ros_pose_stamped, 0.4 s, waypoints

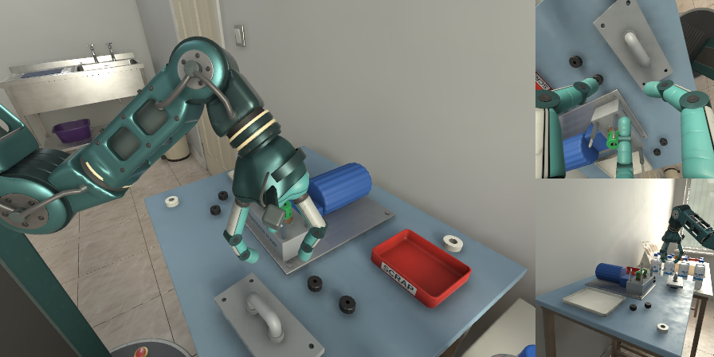R 485 158 147, 0 0 -100, -99 13 0, 62, tips 0 -46 153, 31 18 153, -31 18 153. Base. Camera 591 -112 435, -32 79 -52, 94 33 -6
pose: {position: {x: 0.4850, y: 0.1584, z: 0.1474}, orientation: {x: -0.658, y: 0.753, z: 0.000, w: 0.001}}
gripper: {position: 0.0622}
thumb: {thumb_x: 0.0000, thumb_y: -0.0456, thumb_z: 0.1526}
index: {index_x: 0.0315, index_y: 0.0182, index_z: 0.1526}
middle: {middle_x: -0.0313, middle_y: 0.0181, middle_z: 0.1526}
base: {forward: 0.0000, left: 0.0000, turn_left: 0.000}

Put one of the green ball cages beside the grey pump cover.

pose: {position: {x: 0.4767, y: 0.1966, z: 0.1503}, orientation: {x: -0.617, y: 0.787, z: -0.001, w: 0.001}}
gripper: {position: 0.0425}
thumb: {thumb_x: 0.0000, thumb_y: -0.0337, thumb_z: 0.1516}
index: {index_x: 0.0199, index_y: 0.0116, index_z: 0.1505}
middle: {middle_x: -0.0197, middle_y: 0.0115, middle_z: 0.1506}
